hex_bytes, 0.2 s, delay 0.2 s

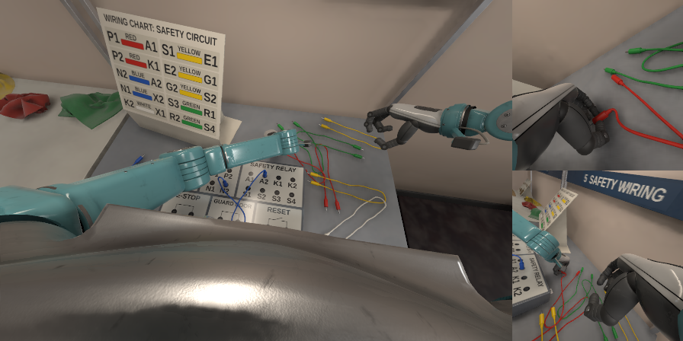R 310 376 284, -36 93 -2, -38 -13 92, 10, tips 18 29 106, 18 65 108, 7 43 75. L 65 604 395, 1 100 0, 37 -1 -93, 3, tips 18 -33 107, 18 -59 108, 6 -43 74. Base. Camera 1425, 0 90 44, 100 0 0

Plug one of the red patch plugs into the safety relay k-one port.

800800800800800800E458008008008008008008008008007FD7FF651806807946FFF8017E98038058227FE8017FF7DE800800800
